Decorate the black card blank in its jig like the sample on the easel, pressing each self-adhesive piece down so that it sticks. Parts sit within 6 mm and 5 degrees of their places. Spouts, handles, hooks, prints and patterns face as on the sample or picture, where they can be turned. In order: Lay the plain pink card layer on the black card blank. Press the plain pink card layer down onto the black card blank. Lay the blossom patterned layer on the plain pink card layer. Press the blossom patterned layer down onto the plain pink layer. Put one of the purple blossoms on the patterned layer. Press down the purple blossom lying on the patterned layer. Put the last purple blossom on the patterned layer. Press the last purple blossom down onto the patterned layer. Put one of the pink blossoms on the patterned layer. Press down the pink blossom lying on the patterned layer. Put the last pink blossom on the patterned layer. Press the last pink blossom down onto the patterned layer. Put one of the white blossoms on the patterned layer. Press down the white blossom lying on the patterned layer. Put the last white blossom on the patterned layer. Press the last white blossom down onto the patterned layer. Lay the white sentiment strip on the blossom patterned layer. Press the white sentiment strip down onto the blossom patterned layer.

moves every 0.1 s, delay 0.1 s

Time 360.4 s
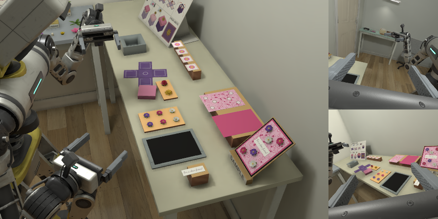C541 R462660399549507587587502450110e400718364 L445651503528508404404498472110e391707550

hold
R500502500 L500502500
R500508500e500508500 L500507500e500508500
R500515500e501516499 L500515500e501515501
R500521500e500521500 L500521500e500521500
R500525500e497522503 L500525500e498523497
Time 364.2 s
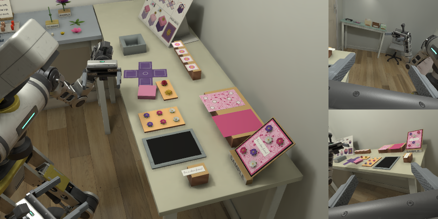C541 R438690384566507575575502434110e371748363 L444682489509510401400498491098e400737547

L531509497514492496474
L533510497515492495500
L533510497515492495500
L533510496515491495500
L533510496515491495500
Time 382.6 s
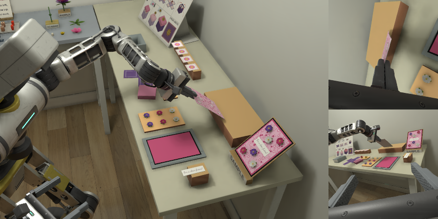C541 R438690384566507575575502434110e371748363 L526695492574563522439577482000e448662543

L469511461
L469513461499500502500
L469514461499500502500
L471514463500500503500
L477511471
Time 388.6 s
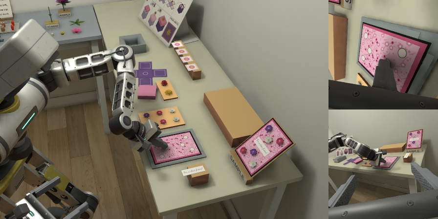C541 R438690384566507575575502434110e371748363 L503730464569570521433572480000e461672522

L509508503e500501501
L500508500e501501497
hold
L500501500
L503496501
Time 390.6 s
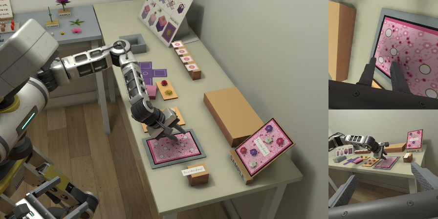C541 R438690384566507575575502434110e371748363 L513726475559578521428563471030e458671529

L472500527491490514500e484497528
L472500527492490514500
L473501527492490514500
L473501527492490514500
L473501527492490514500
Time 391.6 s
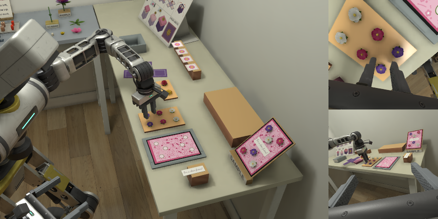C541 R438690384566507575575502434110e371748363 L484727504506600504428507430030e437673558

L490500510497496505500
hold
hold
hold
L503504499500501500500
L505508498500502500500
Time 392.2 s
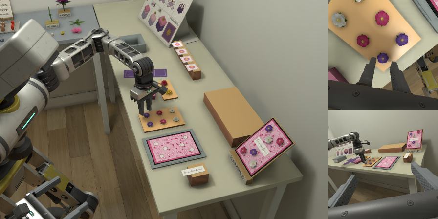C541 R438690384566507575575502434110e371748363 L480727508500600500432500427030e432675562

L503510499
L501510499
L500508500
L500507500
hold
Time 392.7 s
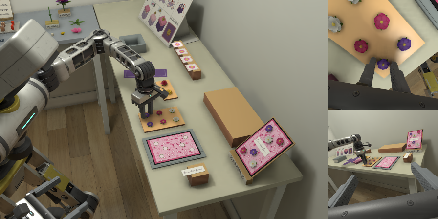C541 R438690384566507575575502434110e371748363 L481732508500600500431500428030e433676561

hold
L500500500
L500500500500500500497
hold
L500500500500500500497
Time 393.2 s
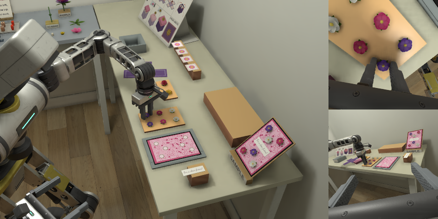C541 R438690384566507575575502434110e371748363 L481733508500600500431500428027e433676561

hold
L500500500500500500497
hold
hold
L500500500500500500496
L500500500500500500508
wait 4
L501499500
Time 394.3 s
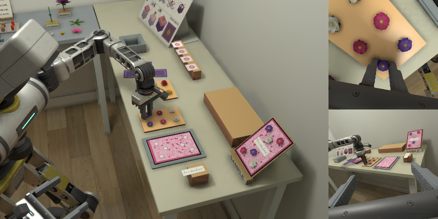C541 R438690384566507575575502434110e371748363 L481733508500600500431500428024e433676561

L501498500
hold
L501497500500500499500
hold
L500496500
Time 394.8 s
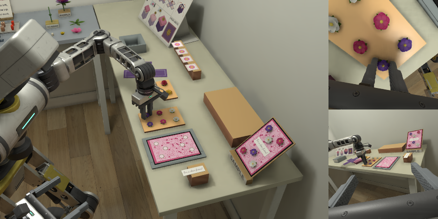C541 R438690385566507575575502434110e371748363 L481733508500600500430500428024e433676561

hold
L501497500500499500508
L500499500
L499499500
hold
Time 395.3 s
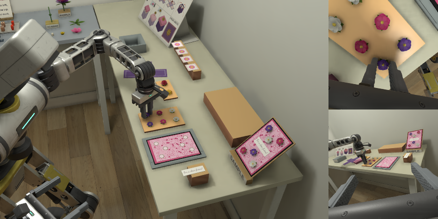C541 R438690384566507575575502434110e371748363 L481731508500600500431500428024e433676561

L500498500
L500496500
L500494500
hold
hold
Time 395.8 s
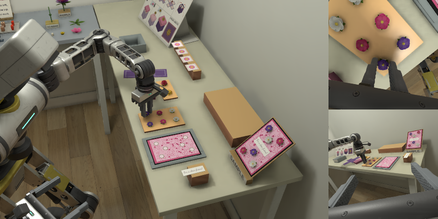C541 R438690384566507575575502434110e371748363 L481729508500600500431500428024e433675561

hold
L506496495e506494495
L514492489
L524492481
L533495474
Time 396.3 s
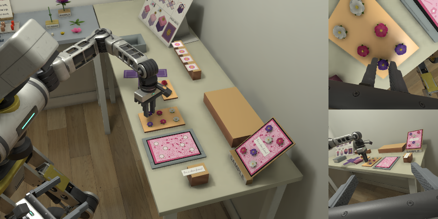C541 R438690384566507575575502434110e371748363 L486727504500600500431500428024e436673559

L538498470
L539499469
L539500469
L539500469
L538500470
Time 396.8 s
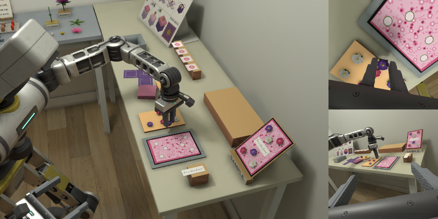C541 R438690384566507575575502434110e371748363 L506726488499600500431499428024e452672539

L535501472
L525507481
L514513490
L506512497
L502509499500500499510
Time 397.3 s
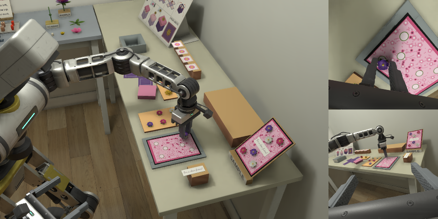C541 R438690385566507575575502434110e371748363 L519729477499600500431500428024e461673520

L501505500500500499506
L500501501500500500500
hold
hold
L500500500
hold
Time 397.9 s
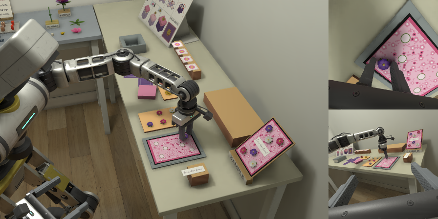C541 R438690384566507575575502434110e371748363 L520731477500600500431500428030e461675520

hold
L500495500
L501490501
L507492506
L511498511
L508504508
L503507503
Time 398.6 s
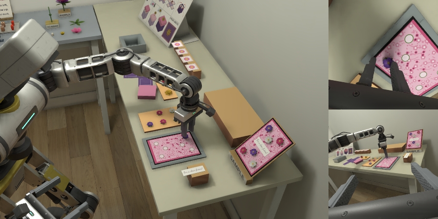C541 R438690384566507575575502434110e371748363 L522728480500600500431500428030e462674519

L501508500
L500506500
L500506500
hold
hold
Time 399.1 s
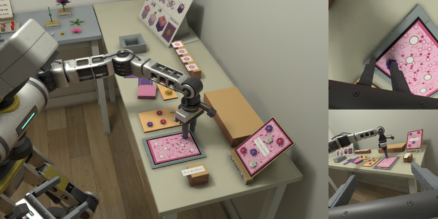C541 R438690384566507575575502434110e371748363 L523730480500600500431500428030e462675518

L499496501
L495488502500498500500
L479487508500492499500e491488527
L460494515500487500500
L451499519500484500500
L449501518500483500500
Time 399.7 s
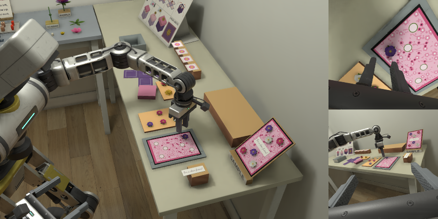C541 R438690384566507575575502434110e371748363 L514726484500600500439500421030e458671529

L449501518500483501500
L451501518500484501500
L462501514500488501500
L474501509500491501500
L486501504
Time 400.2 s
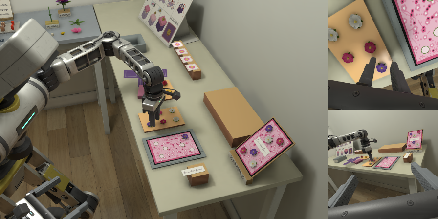C541 R438690385566507575575502434110e371748363 L489727493501600500463500407030e444672550

hold
hold
hold
L501505501
L501509501
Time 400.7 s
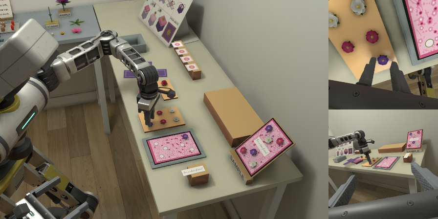C541 R438690384566507575575502434110e371748363 L485727494500600500467500405030e443672552

L500510501
L500509500
L500508500
L500506500
L500503500
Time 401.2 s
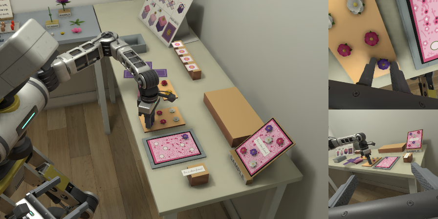C541 R438690384566507575575502434110e371748363 L485732494500600500467500406030e443674552

hold
hold
L500500500500500500497
hold
L500500500500500500497
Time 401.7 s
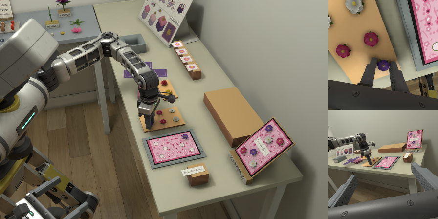C541 R438690384566507575575502434110e371748363 L485733494500600500467500406027e443674552

hold
L501500500500500500497
hold
hold
L501500500500500500496
L501500500500500500508
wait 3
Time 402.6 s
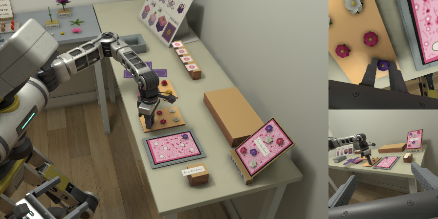C541 R438690384566507575575502434110e371748363 L485733494499600500467500406024e443674552

hold
L501499500
L501498500
L501497500
hold
L501496500
hold
L501496500500500499508
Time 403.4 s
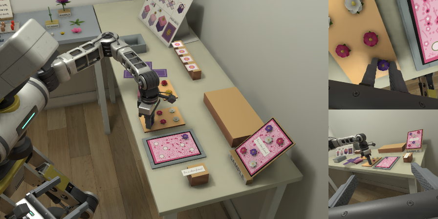C541 R438690384566507575575502434110e371748363 L485732494499600500467500406024e443674552

hold
L500498500
hold
L499499500e499497501
L500499501e499497501
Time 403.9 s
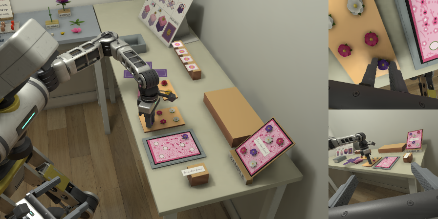C541 R438690384566507575575502434110e371748363 L486731494500600500467500406024e443674552

L500496500e500496499
L500494500
hold
hold
hold
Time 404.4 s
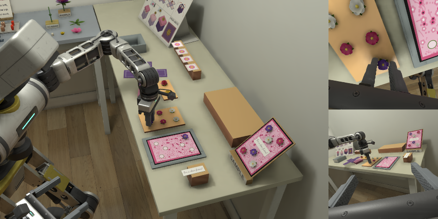C541 R438690384566507575575503434110e371749363 L485729494500600500467500406024e443672552

L503496493500502500500
L507492485500505500500
L512493474500510500500
L517496465500514500500
L520498459500516500500
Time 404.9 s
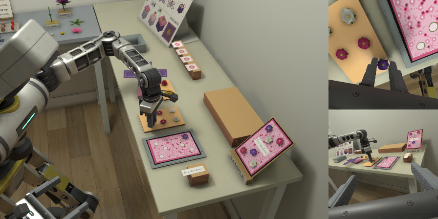C541 R438690385566507575575502434110e371748363 L488727488500600500459500409024e447671547

L520499458499516500500
L519500459499516500500
L518501463500514499500
L513506475500510499500
L506512487499505500500
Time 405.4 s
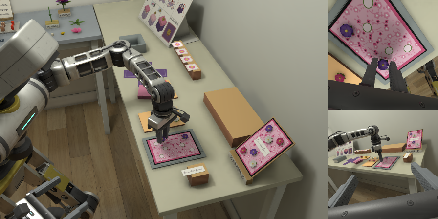C541 R438690384566507575575502434110e371748363 L499726466499600500435500424024e459670526

L502512496499502500500
L501508499500501500510
L500504500500500500506
hold
hold
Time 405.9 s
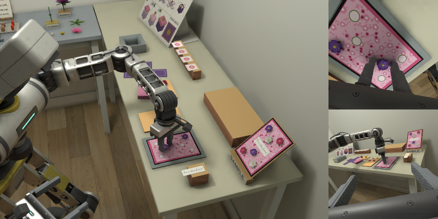C541 R438690384566507575575502434110e371748363 L500731463499600500431499428030e460673522

hold
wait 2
L500495500
L501490501
L507492507
L511498513
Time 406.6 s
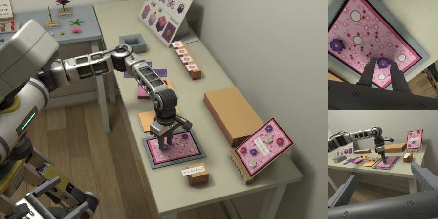C541 R438690384566507575575502434110e371748363 L501729463499600500431499428030e460672523

L509504510
L503507503
L500508500
L500507500
hold
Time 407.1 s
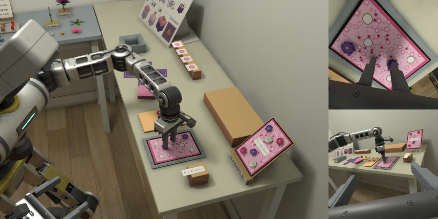C541 R438690384566507575575502434110e371748363 L504730466499600499431499428030e460673524

L500506500
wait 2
L500498500
L499490504
L496488519500502499500
L492492536500504499500e487493531
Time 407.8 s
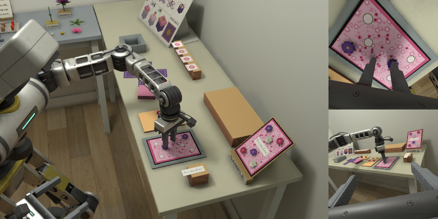C541 R438690384566507575575503434110e371749363 L504729467499600500431499428030e460672524

L491498545500506500500
L490500547500506500500
L489501548500506500500
L490500548500506500500
L491501546501506501500
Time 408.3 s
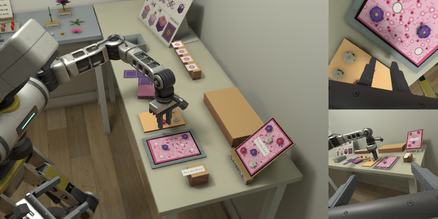C541 R438690384566507575575502434110e371748363 L499727490500600499424500435030e450671544

L491501543501505501500
L492501534500504500500
L495500523500503500500
L498500511
hold
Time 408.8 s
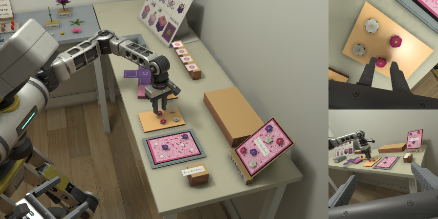C541 R438690385566507575575502434110e371748363 L495727511500600499419499442030e439674556

L500500500
hold
L500501500
L500505500500499500500
L500509500
L500510500500499499500
L500509500
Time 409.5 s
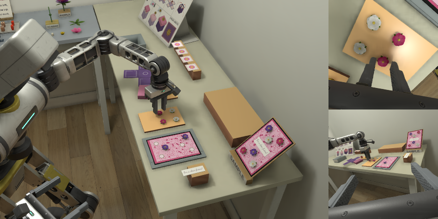C541 R438690384566507575575502434110e371748363 L494729511500600500419500441030e438674557

L500508500
L500506500
L500503500
hold
L500500500500500500497
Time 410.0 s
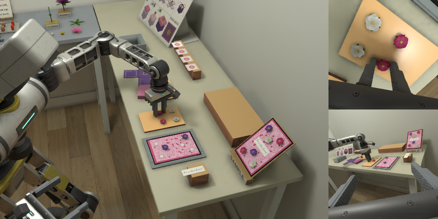C541 R438690384566507575575502434110e371748363 L494733511500600500419500441030e438675557

L500500500500500500496
hold
L500500500500500500497
hold
hold
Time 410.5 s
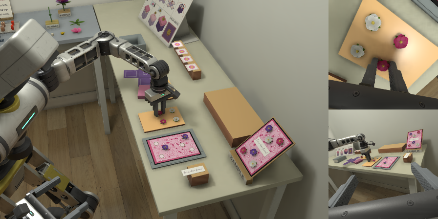C541 R438690384566507575575502434110e371748363 L494733511500600500419500441024e438675557

hold
hold
L500499500
L500498500
L500497500
hold
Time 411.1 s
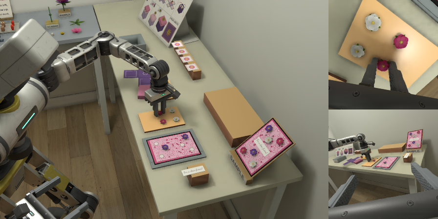C541 R438690384566507575575502434110e371748363 L494733511500600500419500441024e438675557

L500497500
hold
L500498500
hold
L500499500
